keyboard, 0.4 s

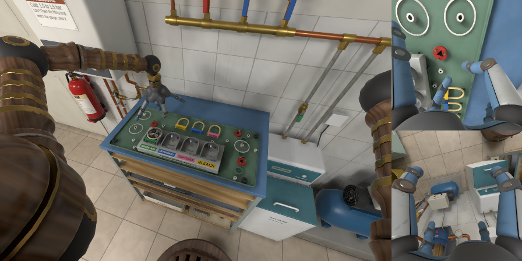R 820 449 152, 0 100 0, -25 0 97, 195, tips 0 -110 179, 109 0 179, 0 109 179, -109 0 179. L -198 636 705, 0 100 1, -52 -1 86, 42, tips 0 31 179, 143 0 160, 0 -31 179, -146 0 158. Base. Camera 708, 0 75 66, 100 0 0

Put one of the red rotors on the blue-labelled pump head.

R> s1 L> a34 f2 s32 k1 e3 x1
